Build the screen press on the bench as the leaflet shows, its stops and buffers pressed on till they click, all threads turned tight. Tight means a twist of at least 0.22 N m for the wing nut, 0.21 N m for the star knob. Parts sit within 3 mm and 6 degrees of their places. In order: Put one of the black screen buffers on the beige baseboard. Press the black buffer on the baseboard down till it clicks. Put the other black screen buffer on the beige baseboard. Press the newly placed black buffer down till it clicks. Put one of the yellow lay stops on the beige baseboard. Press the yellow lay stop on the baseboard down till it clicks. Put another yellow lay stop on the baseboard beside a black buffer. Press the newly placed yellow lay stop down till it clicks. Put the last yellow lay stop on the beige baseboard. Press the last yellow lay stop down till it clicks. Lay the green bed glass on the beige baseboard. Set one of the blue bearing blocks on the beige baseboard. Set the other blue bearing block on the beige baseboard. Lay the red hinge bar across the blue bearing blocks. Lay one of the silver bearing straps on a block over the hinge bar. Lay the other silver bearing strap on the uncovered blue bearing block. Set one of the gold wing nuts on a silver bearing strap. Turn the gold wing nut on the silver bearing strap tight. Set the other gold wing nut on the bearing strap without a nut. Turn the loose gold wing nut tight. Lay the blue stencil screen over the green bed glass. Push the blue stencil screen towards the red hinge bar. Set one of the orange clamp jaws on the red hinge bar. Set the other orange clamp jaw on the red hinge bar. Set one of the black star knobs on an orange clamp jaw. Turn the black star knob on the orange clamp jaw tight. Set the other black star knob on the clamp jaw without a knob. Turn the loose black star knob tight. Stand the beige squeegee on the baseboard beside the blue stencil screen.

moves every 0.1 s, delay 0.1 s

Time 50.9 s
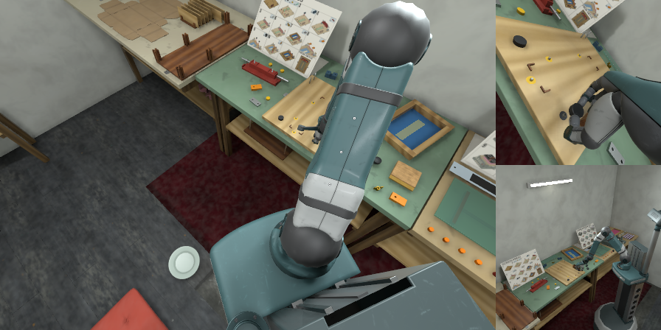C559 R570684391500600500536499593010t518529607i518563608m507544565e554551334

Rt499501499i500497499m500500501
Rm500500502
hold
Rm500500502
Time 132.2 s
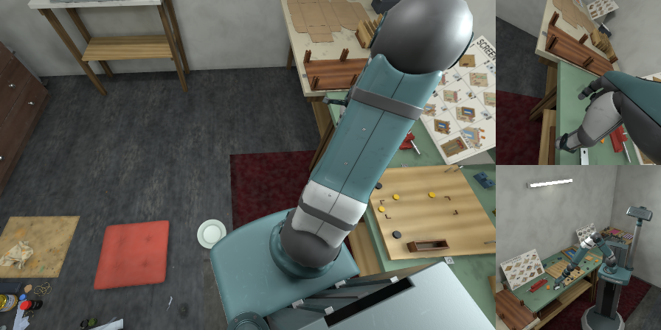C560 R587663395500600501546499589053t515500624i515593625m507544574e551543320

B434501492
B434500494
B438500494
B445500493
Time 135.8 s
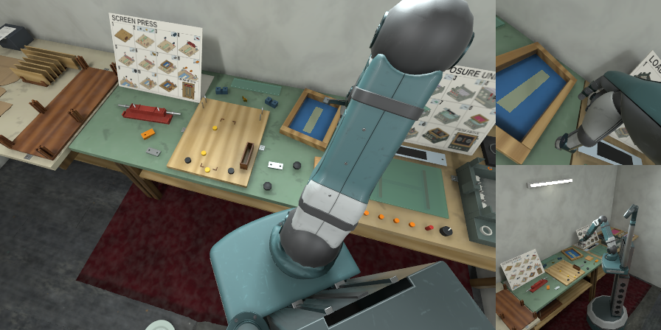C560 R588663395500600501546499589053t515500624i515593625m507544574e550543318

B500500420
B500500423
B500500426
R500501500 B500500431
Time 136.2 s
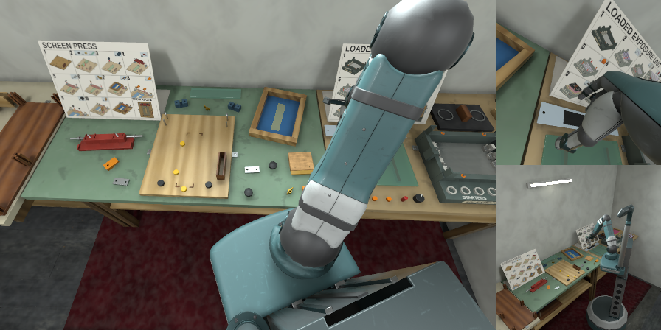C560 R588663395500600501546499589053t515500624i515593625m507544574e550543318

B500500435
B500500440
R500501500 B500500445
B500500450
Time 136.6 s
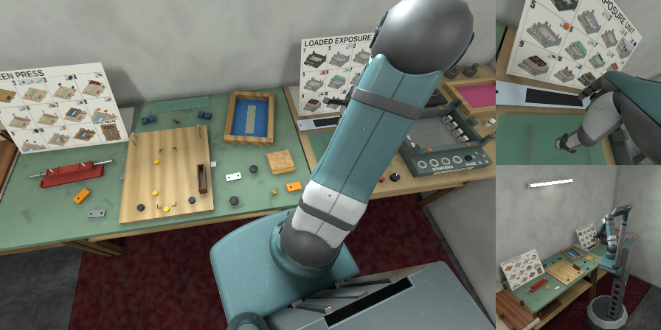C560 R587663395500600501546499589053t515500624i515593625m507544574e551543318

B500500455
R500501500 B500500460
B500500466
B500500473
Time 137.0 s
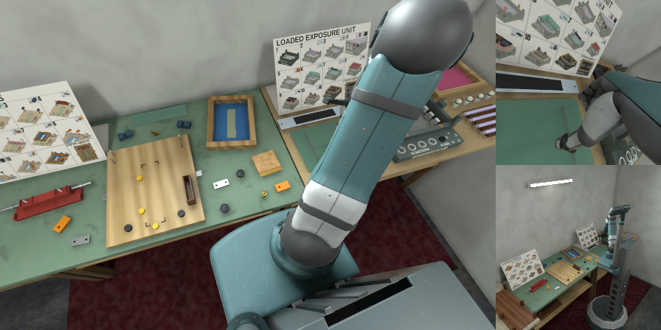C560 R587663395500600501546499589053t515500624i515593625m507544574e551543318

R500501500 B500500479
B500500485
R499501500 B500500491
hold
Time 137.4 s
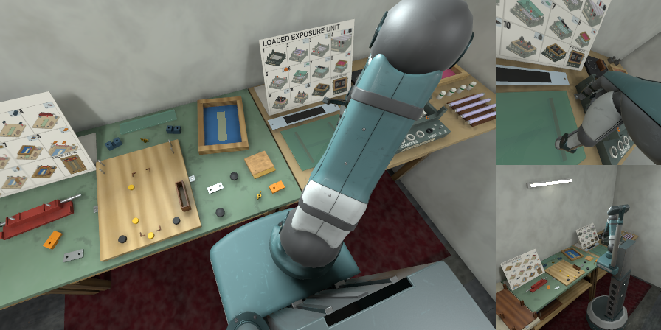C560 R587663395500600501546499589053t515500624i515593625m507544574e551543318

hold
hold
R487501501500498501500
R473501503501496501500
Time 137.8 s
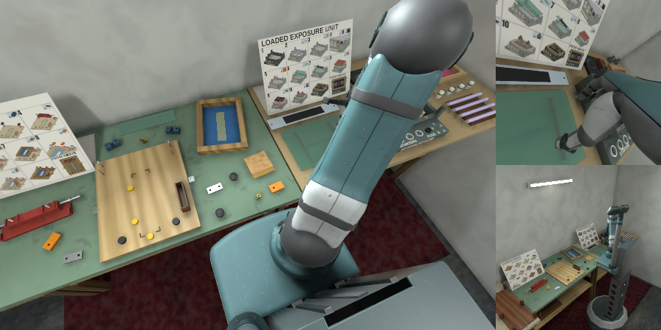C560 R587663395500600501546499589053t515500624i515593625m507544574e551543318

R458502505501494501500
R449504506501493502500
R443506507501492503500
R441506507502491503500
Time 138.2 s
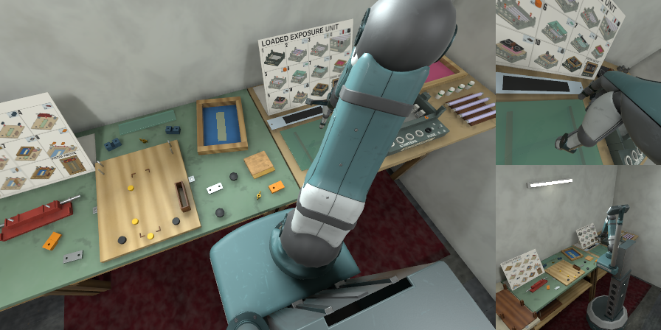C560 R569663397498600502538499593053t515500624i515593625m507544574e546542318

R440506507502491503500
R441506507501491503500
R441507507501491503500
R440507508501491503500
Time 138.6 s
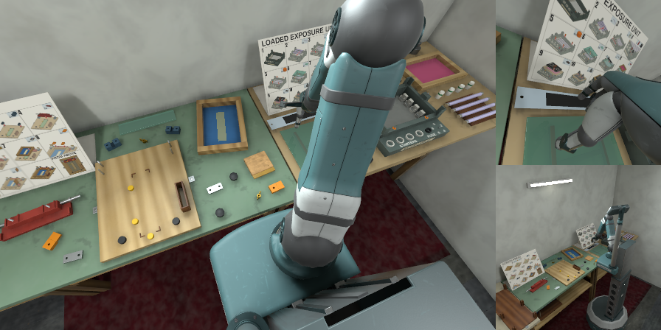C560 R546665400494600504525498597053t515500624i515593625m507544574e538542320

R439507507501491503500
R440507507500491503500
R440507507500491503500
R440508507501491504500
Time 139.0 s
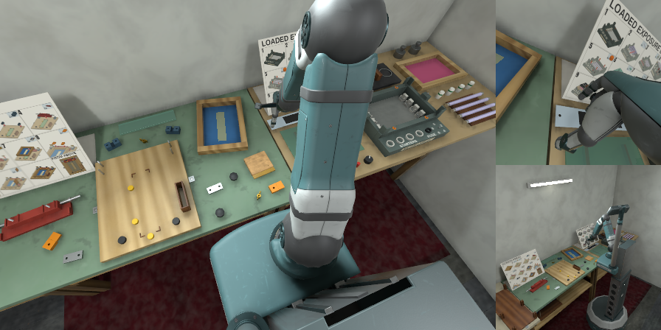C560 R522668403489599503512498599053t515500624i515593625m507544574e530543323

R440508507501491504500
R440507507500492504500
R440507507500492503500
R440508507500492503500
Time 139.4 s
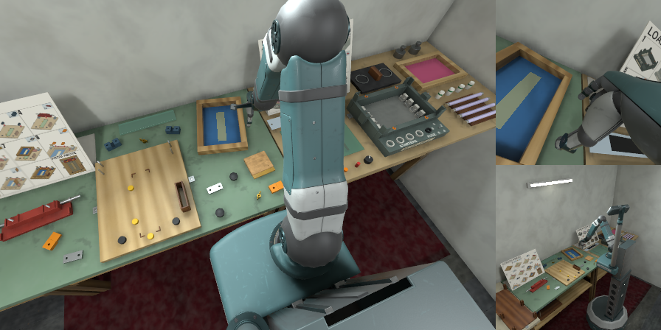C560 R498670406484599502500498600053t515500624i515593625m507544574e521547327

R441508507500493503500
R441508507500493504500
R441507506500494504500
R441508506500494504500
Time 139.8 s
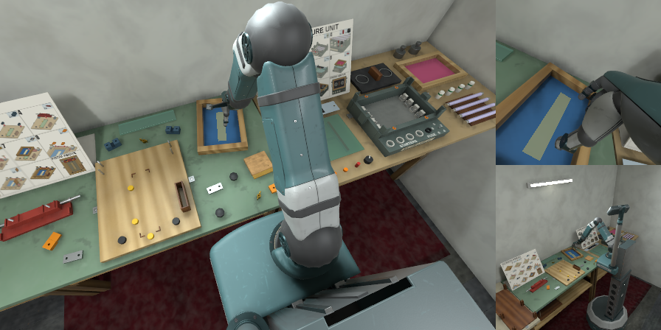C560 R474673409480598500490498599053t515500624i515593625m507544574e511552331

R442508506500494503500
R442508507500494503500
R442508507499495503500
R442508507499496504500
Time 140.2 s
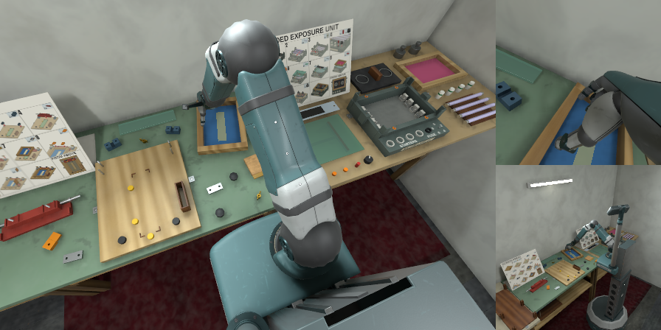C560 R451676411476597497481498598053t515500624i515593625m507544574e500559334

R442508507499496504500
R443508507500496503500
R443509507499496503500
R443509507499497503500
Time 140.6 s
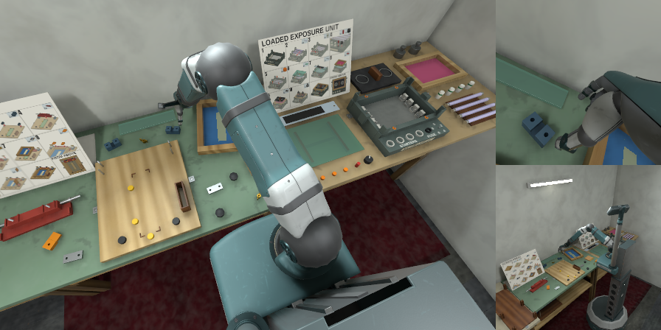C560 R427679414473596494475499597053t515500624i515593625m507544574e490570337

R445509507499498504500
R448509506500498504500
R458509505500498503500
R470508504
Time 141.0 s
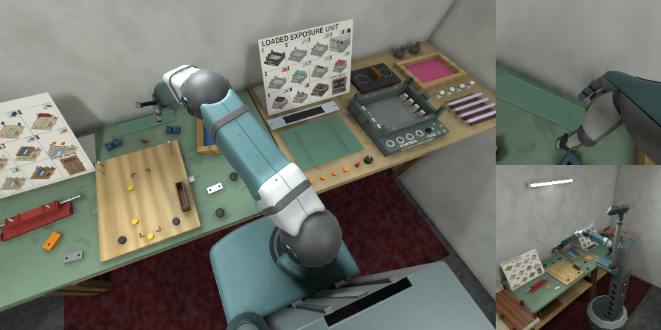C560 R404682417469595491472500596053t515500624i515593625m507544574e480584338

R484505503
R494502501500500501500
hold
hold
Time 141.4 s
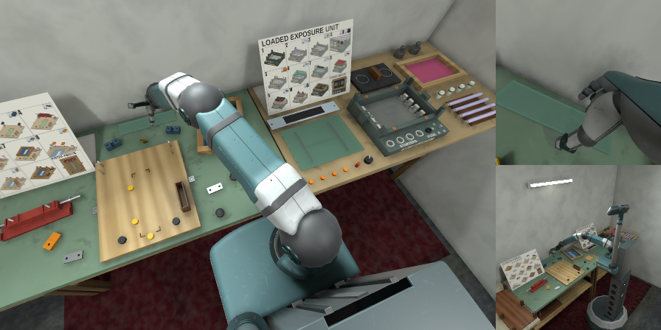C560 R398684417468594490471500596053t515500624i515593625m507544574e476592338

hold
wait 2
R501502502
hold
hold
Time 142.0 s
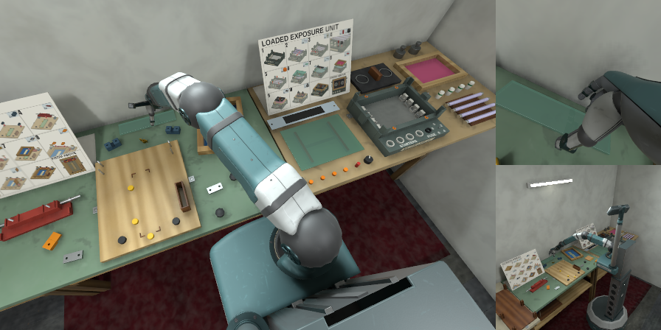C560 R398684418468594490471500596053t515500624i515593625m507544574e476592338

R500501501
hold
R500501500
R494505497500499500500
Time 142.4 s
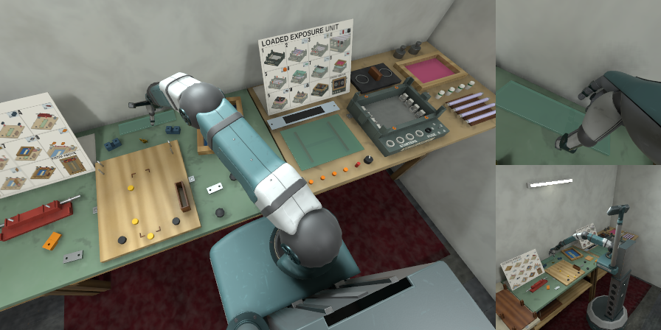C560 R398684418468594490471500596053t515500624i515593625m507544574e476593339

R487510494500498500500
R486515494500498500500
R489515496
R493514496500499501500
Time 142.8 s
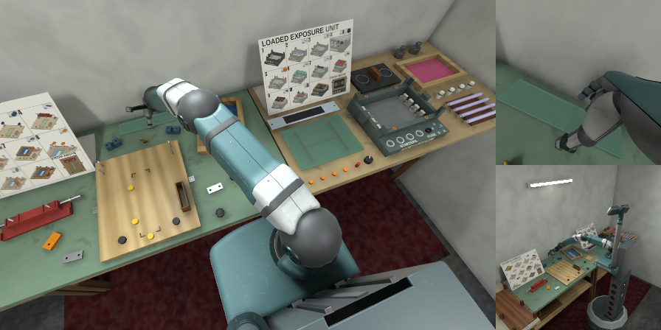C560 R394688416468594489469500595053t515500624i515593625m507544574e475596338

R496511495
R499507493500499500500
R502503493
R504494497
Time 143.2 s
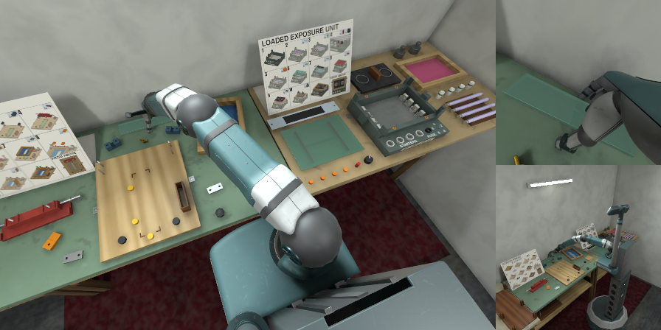C560 R393692414468594489468500595054t515500624i515594625m507544574e473599338

R505486502500501500500
R505481505
R505482505500501500500
R504488504
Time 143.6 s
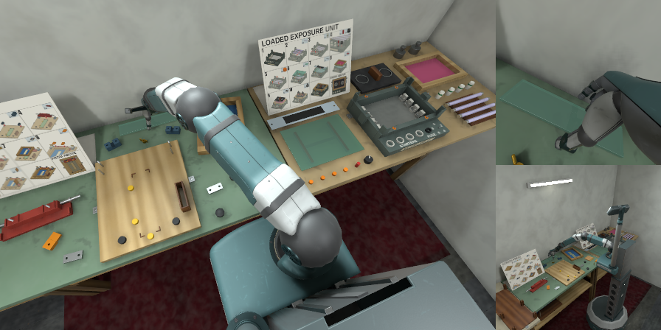C560 R395686415468594490469500595053t515500624i515593625m507544574e474594337

hold
hold
hold
hold
R496497501500498499500t500505500i500496500
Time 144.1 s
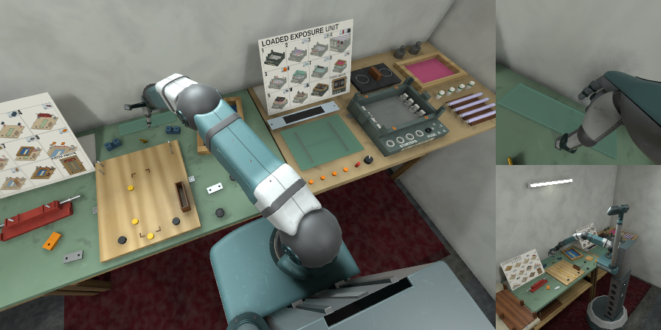C560 R395684415468594490469500595053t515500624i515593625m507544574e475592337

R492494502501497498500t500505501
R490494503501496497500t500508501i500493501m500500497
R492496502501496497500t500503500i500498500m499500500
R495498502t500505500i500495500m500500499
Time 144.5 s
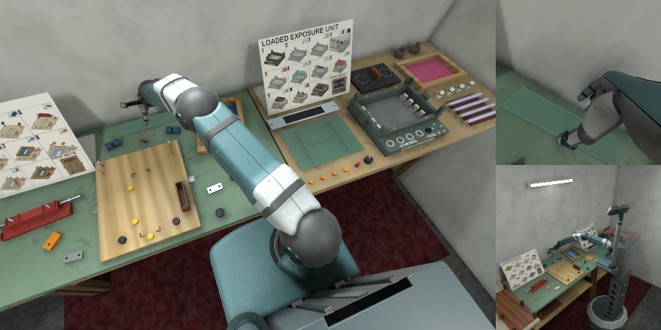C560 R392681416472595489465500594044t515506625i515588626m507544573e474594337

Rt500499500i500499500m500500502
Rt500498500i500501500
R500501500i500503500
R500502500
R502510500
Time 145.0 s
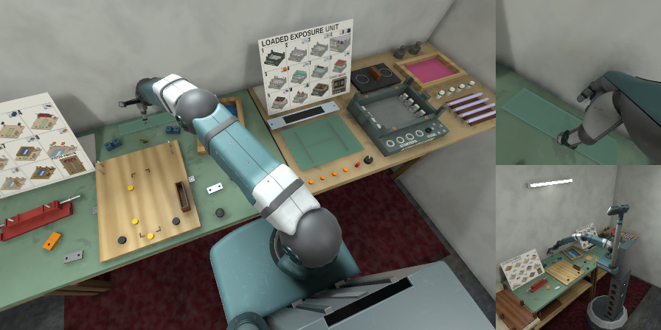C560 R392681416473596489464500593044t515506625i515587626m506544574e474596337

R504518500
R503522499
R500519499
R497517499
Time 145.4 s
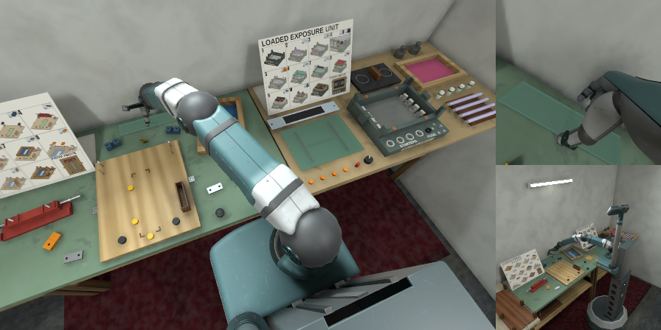C560 R393686416473596489464500593045t515506625i515588626m506544574e474598338

R497514499
R498510499
hold
hold
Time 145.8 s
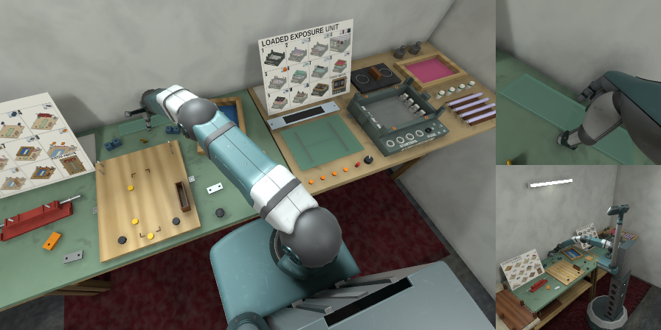C560 R392692416472596489464500593045t515506625i515588626m506544574e473603338

hold
Rt500503500i500496500
hold
Rt500503500i500496500
Rt500503500i500496500
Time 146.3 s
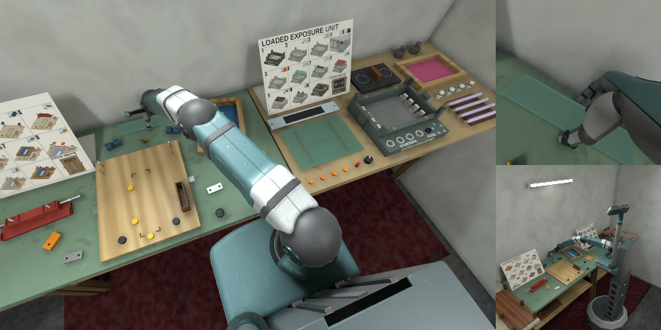C560 R391692416472596489464500593041t515508625i515585626m506544574e473603338

Rt500503500i500496500
Rt500503500i500495500
Rt500503500i500499500
Rt500503500i500501500
Rt500499500
Rt501509499i501488499m500500499
Rt501522497i502476496m500500497
Rt502531493i503468492
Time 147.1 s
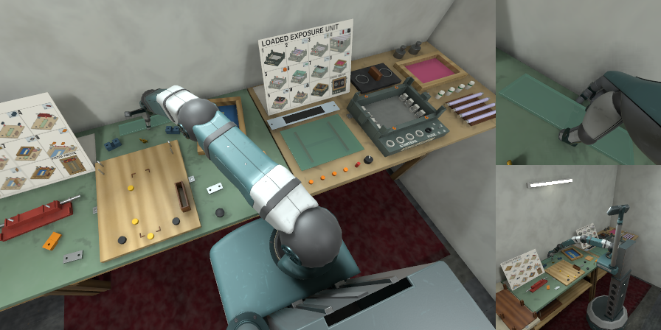C560 R391692416472596489464500593035t515512624i515581626m506544574e473603338

Rm500500497
Rt502532493i503468492m500500497
R501505499500500500500m500500497
Rt502527493i503473492m500500497
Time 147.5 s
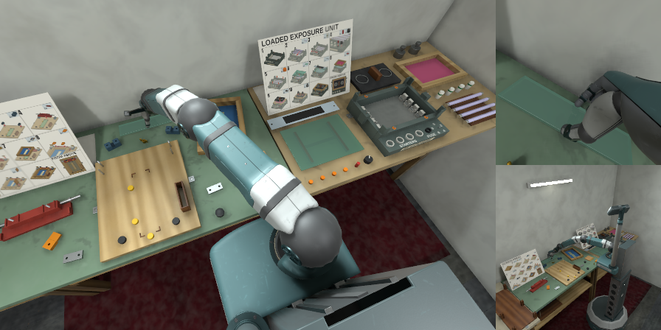C560 R391691416472595490464500593025t516519624i516573625m506544570e473603338

R500504500t502528492i503472491m500500497
hold
Rm500500497
R501504500
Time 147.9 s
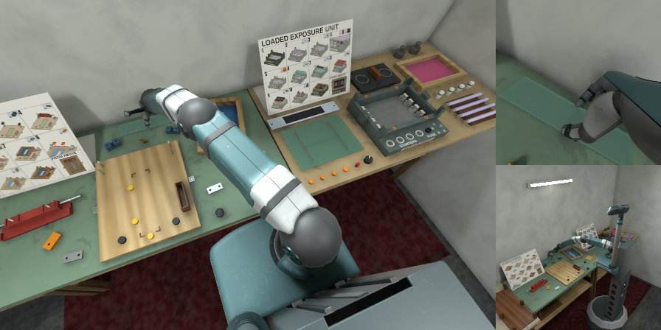C560 R391691416472595490464500593024t515519624i514573625m506544567e473603338

Rm500500497
hold
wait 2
R502499501
R502495501
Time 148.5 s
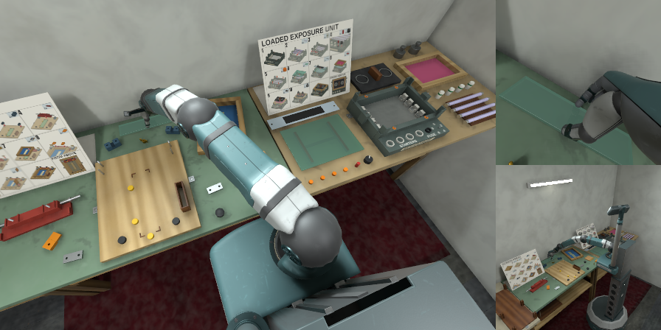C560 R391691416472595490464499593024t515519624i514573625m506544563e473602338

R501489501
R501484501
R501481500
R500480501
